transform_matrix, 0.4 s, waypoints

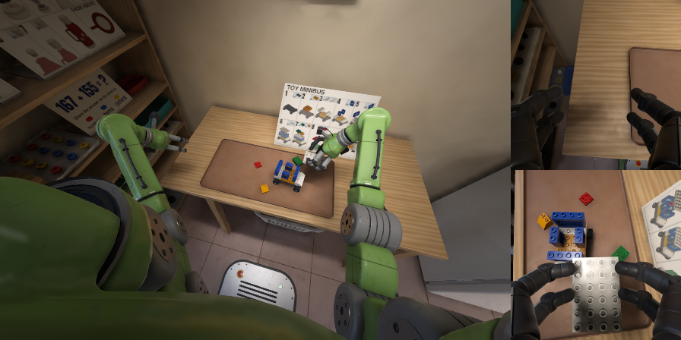R 594 -88 140, 5 48 -88, 100 -10 1, 44, tips 18 -30 131, 18 30 130, -18 35 131, -18 -35 131. L 488 478 173, 57 3 -82, 5 -100 0, 88, tips 18 52 147, 18 -51 147, -18 -52 146, -18 52 146. Base. Head 15 56. Camera 102 20 701, 54 15 -83, 26 -96 0
right matrix: 0.082 0.995 0.054 0.594 0.874 -0.098 0.475 -0.088 0.478 0.009 -0.878 0.140; gripper: 0.044; thumb: 0.018 -0.030 0.131; index: 0.018 0.030 0.130; middle: -0.018 0.035 0.131; ring: -0.018 -0.035 0.131
left matrix: 0.819 0.048 0.571 0.488 0.040 -0.999 0.026 0.478 0.572 0.001 -0.820 0.173; gripper: 0.088; thumb: 0.018 0.052 0.147; index: 0.018 -0.051 0.147; middle: -0.018 -0.052 0.146; ring: -0.018 0.052 0.146
base: 0.000 0.000 0.000
head: 0.266 0.970

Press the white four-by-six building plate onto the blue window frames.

right matrix: 0.111 0.992 0.061 0.564 0.871 -0.126 0.475 -0.050 0.479 0.000 -0.878 0.167; thumb: 0.018 -0.031 0.130; index: 0.018 0.031 0.130; middle: -0.018 0.025 0.127; ring: -0.018 -0.024 0.127
left matrix: 0.819 0.048 0.572 0.487 0.040 -0.999 0.026 0.478 0.572 0.001 -0.820 0.173; index: 0.018 -0.052 0.147
